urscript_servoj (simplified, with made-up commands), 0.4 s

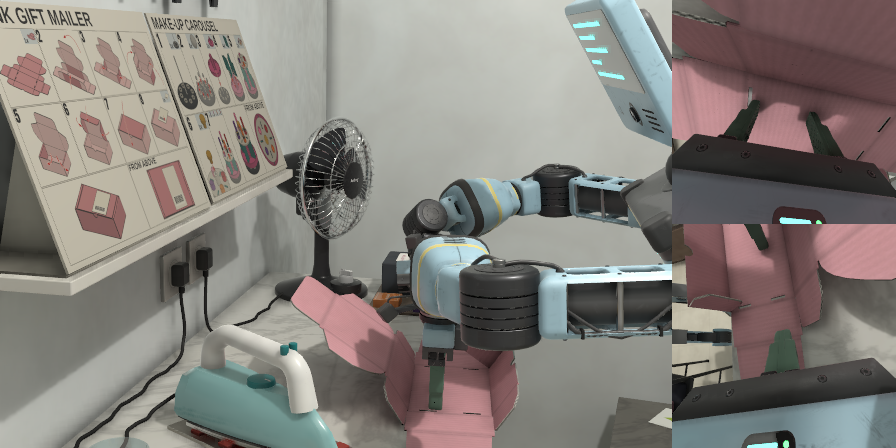R joints 125 50 -98 91 125 -67 -63, 543 -193 53, -13 58 -81, 99 10 -9, 0. L joints 122 18 -94 95 86 -85 81, 506 34 15, 1 0 -100, 6 -100 0, 66. Torso joints 282. Base. Camera 388 1389 558, 20 -96 -20, -98 -21 1
right: servoj([2.1808, 0.8743, -1.7163, 1.5822, 2.1755, -1.1722, -1.1013])
right: rq_move(255)
left: servoj([2.1278, 0.3159, -1.6420, 1.6646, 1.5061, -1.4864, 1.4180])
left: rq_move(102)
set_torso([0.282])
set_base([0.000, 0.000, 0.0000])

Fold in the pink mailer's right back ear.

right: servoj([2.0757, 0.6788, -1.6887, 1.1585, 2.3486, -1.3002, -1.3507])
left: servoj([2.1125, 0.3183, -1.6536, 1.6654, 1.4929, -1.4697, 1.4041])
set_torso([0.280])
set_base([0.000, 0.000, -0.0004])
